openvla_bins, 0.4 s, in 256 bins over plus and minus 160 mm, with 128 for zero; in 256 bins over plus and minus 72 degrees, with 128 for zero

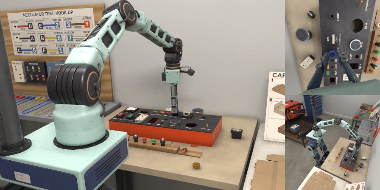R 147 55 1396, 6 96 28, -18 29 -94, 32. Base. Camera 560, -6 -96 -28

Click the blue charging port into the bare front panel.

128 136 130 128 128 128 39 128 128 128
